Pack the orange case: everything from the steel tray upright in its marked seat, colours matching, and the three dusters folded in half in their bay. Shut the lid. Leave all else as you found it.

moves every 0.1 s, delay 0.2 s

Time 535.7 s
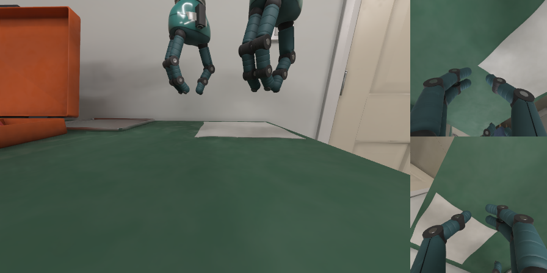C514 R525491310500600499419499441024t500479646i512520646m488520647e591442279 L492491331500600500580500560024t500521646i512480646m488479647e420436307 E512514

B503493500
hold
hold
hold
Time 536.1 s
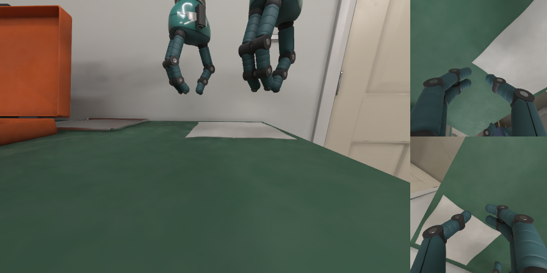C514 R525491310500600499419499441024t500479646i512520646m488520647e592442279 L492491331500600500580500560024t500521646i512480646m488479647e421436307 E512514

hold
hold
hold
hold
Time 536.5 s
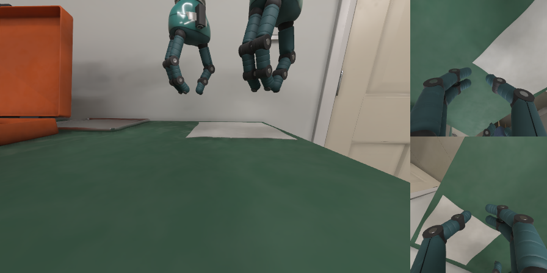C514 R525491310500600499419499441024t500479646i512520646m488520647e592442279 L492491331500600500580500560024t500521646i512480646m488479647e422436307 E512514

R501501502500499500500t500498500i500503500m500503500 L500501501500499500500t500502500i500498500m500498500
R503502505500497500500t500490500i500511500m500511500 L501501503500497500500t500511500i500489500m500490500
R505503510500494500500t500483500i500518500m500518500 L502503506500494500500t500518500i500483500m500483500
R506503514500492500500 L502504508500492500500i500485500
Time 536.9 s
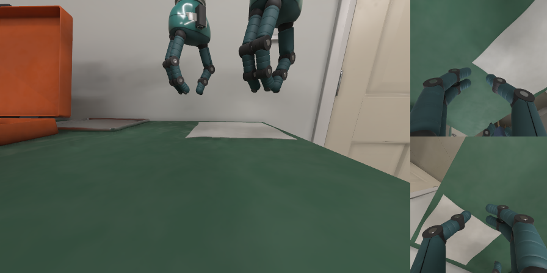C514 R525491311500600499420499440027t500477646i512521646m488521647e593442279 L492491332500600500580500560027t500522646i512479646m488478647e422436307 E512514

R508505518500489500500 L503505511500489500500
R510506521500486500500 L504506513500487500500
R511507525500485500500 L505507514500485500500
R512508527500484500500 L505507515500483500500
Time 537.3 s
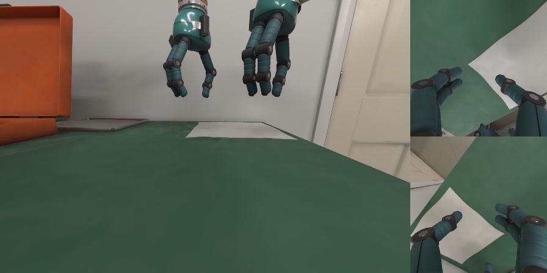C514 R528493318500600499429499430058t500462646i512537646m488537647e592444280 L493493335500600499571501571059t500539646i512463646m488463647e423437308 E512514

R512508527500483499500 L505507516501483500500
R512507527500483499500 L505508516501484500500
R512507527500483500500e492504505 L505507515500484500500
R512507526500484500500 L504507514500484500500
